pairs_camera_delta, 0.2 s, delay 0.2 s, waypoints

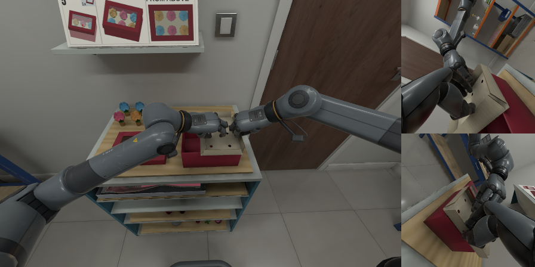R 141 1 556, -7 35 93, -100 0 -8, 0, tips 17 39 122, 24 51 124, 6 51 123, -14 43 56. L 50 3 541, 31 29 91, -93 29 23, 25, tips 16 -27 123, 25 -68 125, 6 -68 124, -13 -40 67. Base. Head -2 45. Camera 523, 0 -71 -71

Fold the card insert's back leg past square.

R: position x=+0 y=-1 z=+2 rotation rx=-0.2 ry=-0.3 rz=+0.5 thumb thumb_x=+6 thumb_y=+34 thumb_z=-19 index index_x=-2 index_y=-20 index_z=-11 middle middle_x=+0 middle_y=-15 middle_z=-9 ring ring_x=+0 ring_y=+0 ring_z=+0 | L: position x=-4 y=+3 z=+7 rotation rx=-0.6 ry=+0.0 rz=-0.2 grip=+20 thumb thumb_x=+1 thumb_y=+20 thumb_z=+1 index index_x=+0 index_y=+0 index_z=+0 middle middle_x=+0 middle_y=+0 middle_z=+0 ring ring_x=+0 ring_y=+0 ring_z=-1 | base forward=+0 left=+0 turn_left=+0.0
